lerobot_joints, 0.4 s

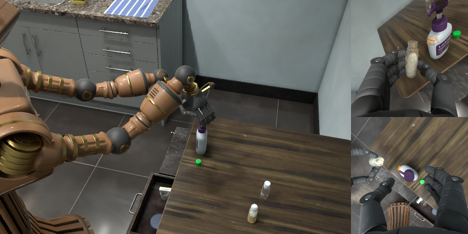R joints 56 -9 67 -11 -105 90, 757 -164 950, 32 -5 -95, 3 -100 6, 67, tips 0 -43 145, 23 41 147, 0 42 147, -23 42 147. L joints 56 -9 35 51 -60 -11, 815 -51 868, 41 -78 -47, -87 -19 -45, 19, tips 0 23 144, 23 -14 146, 0 -14 146, -23 -12 147. Torso joints 665. Camera 130 -1068 1931, 36 65 -67, 87 -50 -1
{"right_j1.pos": 56.4, "right_j2.pos": -9.4, "right_j3.pos": 67.0, "right_j4.pos": -10.8, "right_j5.pos": -105.2, "right_j6.pos": 90.4, "right_grip.pos": 53, "right_thumb_x.pos": 0.0, "right_thumb_y.pos": -43.0, "right_thumb_z.pos": 145.4, "right_index_x.pos": 23.0, "right_index_y.pos": 41.5, "right_index_z.pos": 146.8, "right_middle_x.pos": 0.0, "right_middle_y.pos": 41.9, "right_middle_z.pos": 146.8, "right_ring_x.pos": -23.0, "right_ring_y.pos": 41.9, "right_ring_z.pos": 147.0, "left_j1.pos": 55.6, "left_j2.pos": -9.3, "left_j3.pos": 34.8, "left_j4.pos": 51.4, "left_j5.pos": -59.6, "left_j6.pos": -11.3, "left_grip.pos": 15, "left_thumb_x.pos": 0.0, "left_thumb_y.pos": 23.4, "left_thumb_z.pos": 144.3, "left_index_x.pos": 23.0, "left_index_y.pos": -14.0, "left_index_z.pos": 146.4, "left_middle_x.pos": 0.0, "left_middle_y.pos": -13.6, "left_middle_z.pos": 146.2, "left_ring_x.pos": -23.0, "left_ring_y.pos": -11.7, "left_ring_z.pos": 146.6, "t1.pos": 664.7}

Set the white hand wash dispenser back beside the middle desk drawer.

{"right_j1.pos": 55.8, "right_j2.pos": -9.4, "right_j3.pos": 66.6, "right_j4.pos": -10.8, "right_j5.pos": -104.1, "right_j6.pos": 90.5, "right_grip.pos": 54, "right_thumb_x.pos": 0.0, "right_thumb_y.pos": -43.5, "right_thumb_z.pos": 145.4, "right_index_x.pos": 23.0, "right_index_y.pos": 41.9, "right_index_z.pos": 146.8, "right_middle_x.pos": 0.0, "right_middle_y.pos": 42.2, "right_middle_z.pos": 146.8, "right_ring_x.pos": -23.0, "right_ring_y.pos": 42.3, "right_ring_z.pos": 147.1, "left_j1.pos": 55.7, "left_j2.pos": -9.3, "left_j3.pos": 34.8, "left_j4.pos": 51.5, "left_j5.pos": -59.5, "left_j6.pos": -11.3, "left_grip.pos": 4, "left_thumb_x.pos": 0.0, "left_thumb_y.pos": -6.4, "left_thumb_z.pos": 130.3, "left_index_x.pos": 23.0, "left_index_y.pos": 3.9, "left_index_z.pos": 138.5, "left_middle_x.pos": 0.0, "left_middle_y.pos": 3.6, "left_middle_z.pos": 139.1, "left_ring_x.pos": -23.0, "left_ring_y.pos": 4.3, "left_ring_z.pos": 139.6, "t1.pos": 664.7}
